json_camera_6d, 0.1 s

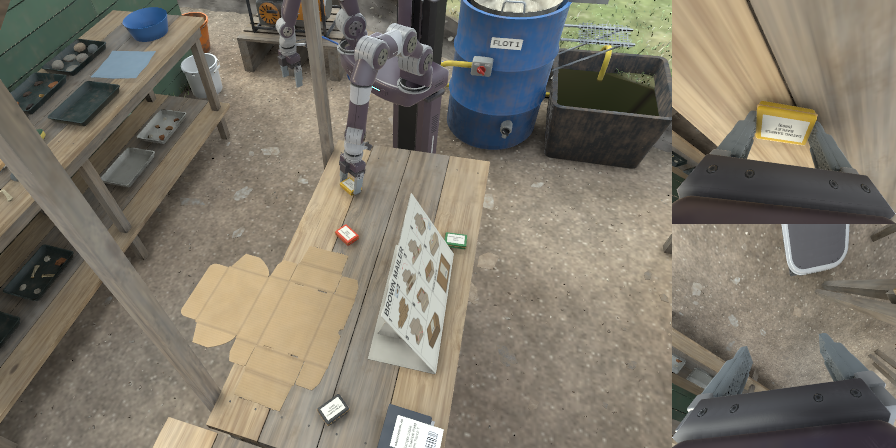R -186 -619 2017, 5 66 75, 61 58 -55, 94. L 54 -148 1784, -6 72 69, 61 57 -55, 71. Base. Camera 1288, -8 -64 -76
{"right": {"position": [-0.186, -0.619, 2.017], "rotation": [0.793, -0.483, 0.370, 0.607, 0.577, -0.547], "gripper": 0.094}, "left": {"position": [0.054, -0.148, 1.784], "rotation": [0.791, -0.389, 0.473, 0.609, 0.572, -0.549], "gripper": 0.071}, "base": [0.000, 0.000, 0.000]}

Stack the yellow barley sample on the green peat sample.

{"right": {"position": [-0.186, -0.619, 2.017], "rotation": [0.793, -0.483, 0.370, 0.607, 0.578, -0.546], "gripper": 0.094}, "left": {"position": [0.062, -0.155, 1.771], "rotation": [0.791, -0.389, 0.472, 0.609, 0.572, -0.549], "gripper": 0.063}, "base": [0.000, 0.000, 0.000]}
